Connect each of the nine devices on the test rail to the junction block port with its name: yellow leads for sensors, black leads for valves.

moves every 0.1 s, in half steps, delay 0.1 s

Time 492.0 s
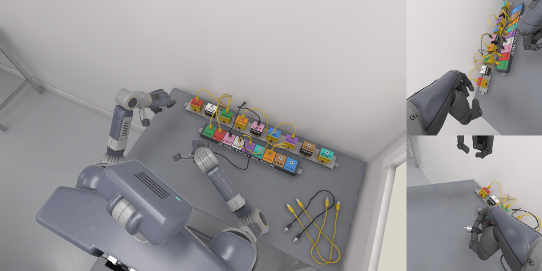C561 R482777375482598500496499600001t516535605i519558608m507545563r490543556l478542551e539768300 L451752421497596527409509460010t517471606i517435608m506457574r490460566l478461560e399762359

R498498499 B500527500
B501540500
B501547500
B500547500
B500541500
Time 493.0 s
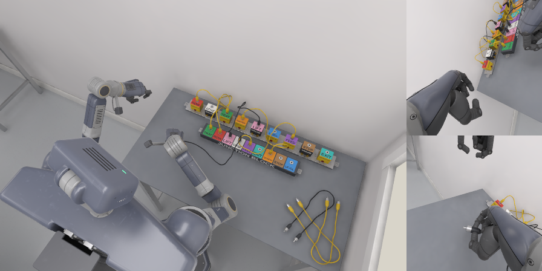C561 R456777389482598500496499600001t516535605i519558608m507545563r490543556l478542551e513768313 L424752434497596527409509460010t517471606i517435608m506457574r490460566l478461560e373762372

hold
hold
hold
hold
hold
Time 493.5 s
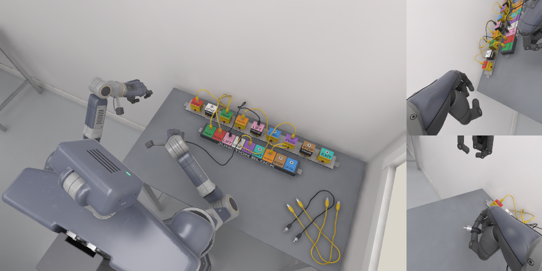C561 R455777389482598500496499600001t516535605i519558608m507545563r490543556l478542551e513768314 L424752434498596527409509460010t517471606i517435608m506457574r490460566l478461560e373762372

hold
hold
hold
R500498500501500498500
R505494505502498493500
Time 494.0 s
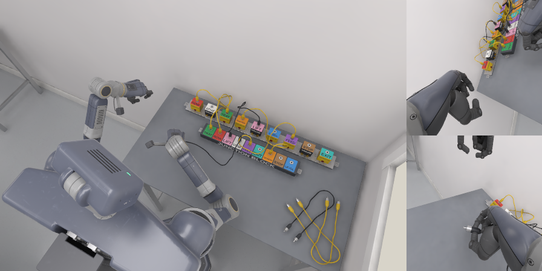C561 R456777389482598500496499600001t516535605i519558608m507545563r490543556l478542551e513768314 L424752434497596527409509460010t517471606i517435608m506457574r490460566l478461560e373762372

R512486514502494485500
R516480523504492476500
R519476528507490471500
R522476532510490467500
R528476536510490467500
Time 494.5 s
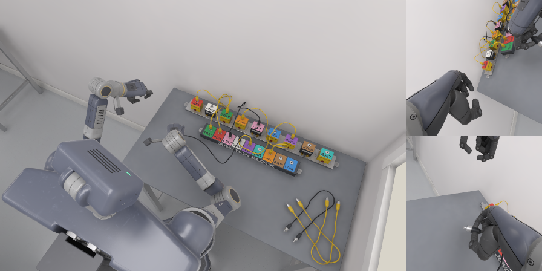C561 R460773395502600504489496599001t516535605i519558608m507545563r490543556l478542551e515760324 L424752434497596527409509460010t517471606i517435608m506457574r490460566l478461560e373762372

R531476542511490468500
R540480554513490468500
R552484567513490468500e519460526
R558486576513490468500e520460524
R561486578515492467500e516464521
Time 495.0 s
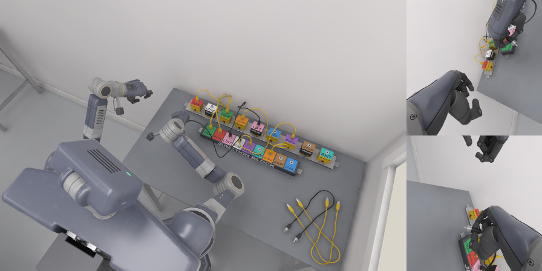C561 R475767414535592517476492597001t516535605i519558608m507545563r490543556l478542551e519750332 L424752434497596527409509460010t517471606i517435608m506457574r490460566l478461560e373762372

R561486578515492469500
R561486578516492471500
R559488578517492471500
R559488578517492471500
R560490576517492471500e503474514
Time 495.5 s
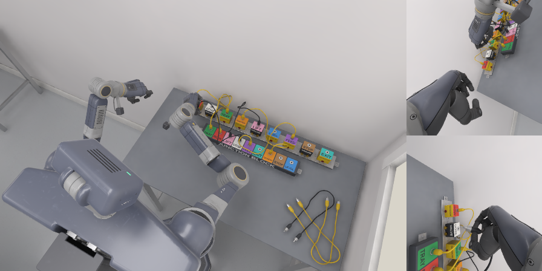C561 R491763435556577530467487594001t516535605i519558608m507545563r490543556l478542551e520742337 L424752434497596527409509460010t517471606i517435608m506457574r490460566l478461560e373762372

R557496572519492470500e501478512
R546516559520492472500e495496505
R533538541520494474500e488512501
R518556522519494477500
R506564509516494480500
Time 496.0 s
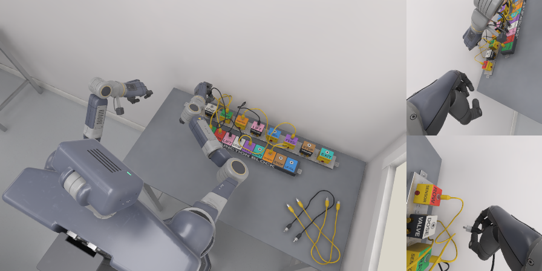C561 R504769452573551546457482588001t516535605i519558608m507545563r490543556l478542551e519742338 L424752434497596527409509460010t517471606i517435608m506457574r490460566l478461560e373762372

R502546501511496487500
R500522498505498495500
R501508496501498498500
hold
hold
